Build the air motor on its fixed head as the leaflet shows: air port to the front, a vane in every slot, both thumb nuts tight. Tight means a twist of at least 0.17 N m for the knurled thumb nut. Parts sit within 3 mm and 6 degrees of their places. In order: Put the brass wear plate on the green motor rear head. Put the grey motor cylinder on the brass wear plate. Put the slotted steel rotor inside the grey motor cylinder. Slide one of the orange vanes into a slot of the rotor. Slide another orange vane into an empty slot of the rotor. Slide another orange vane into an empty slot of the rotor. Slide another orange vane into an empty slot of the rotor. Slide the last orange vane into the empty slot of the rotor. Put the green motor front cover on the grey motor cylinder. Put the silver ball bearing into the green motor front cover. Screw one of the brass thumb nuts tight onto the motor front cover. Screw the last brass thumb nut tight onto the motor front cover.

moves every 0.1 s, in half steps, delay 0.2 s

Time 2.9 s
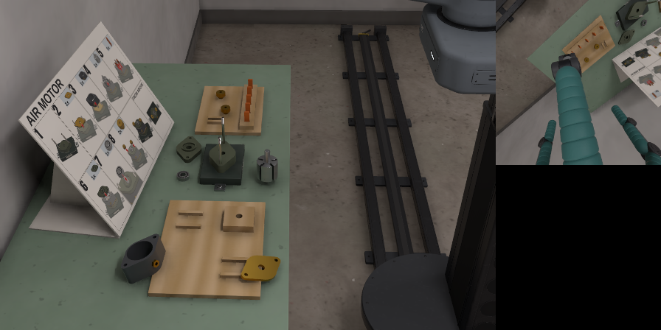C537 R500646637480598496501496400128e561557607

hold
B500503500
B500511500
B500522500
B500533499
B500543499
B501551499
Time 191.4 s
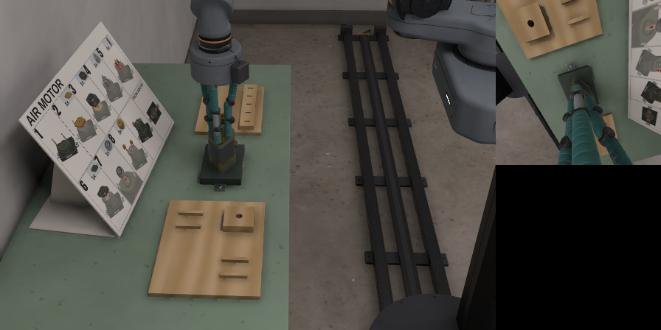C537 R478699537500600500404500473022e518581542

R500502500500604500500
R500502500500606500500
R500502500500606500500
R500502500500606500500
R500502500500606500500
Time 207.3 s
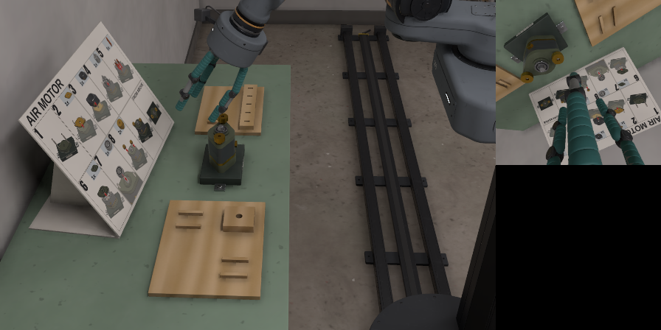C537 R467681538448585504512512401069e534566539

R491490495e511510516
R499498502500498503500
R500500500
hold
hold
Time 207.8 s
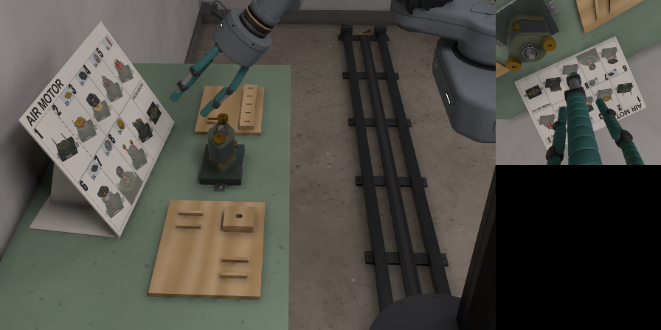C537 R465677538436577502516515402069e537567543

hold
hold
hold
hold
hold
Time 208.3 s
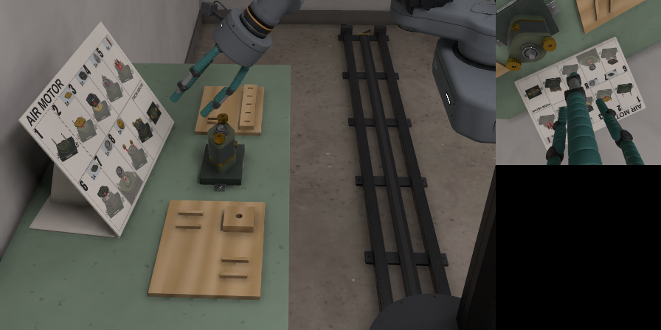C537 R465677537436577502516515402069e537567543

hold
hold
hold
hold
hold
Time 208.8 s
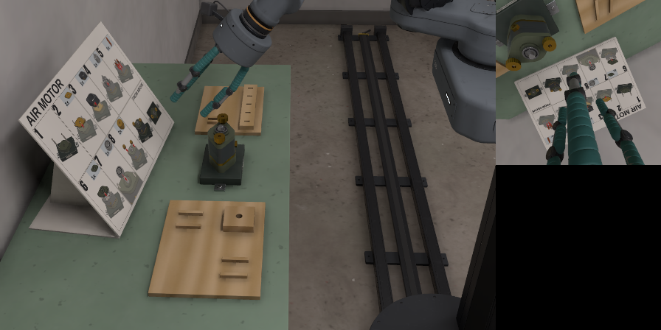C537 R465677537436577502516515402069e537567543

hold
hold
hold
hold
hold
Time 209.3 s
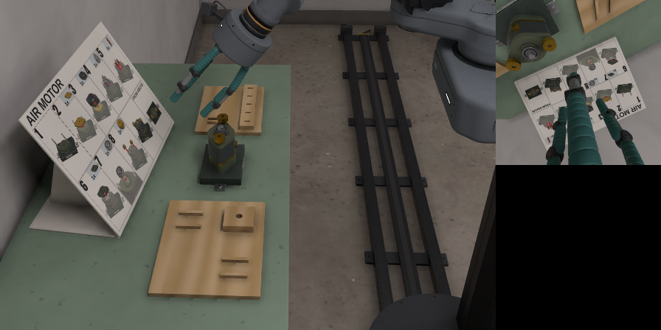C537 R465677537436577502516515402069e537567543

done
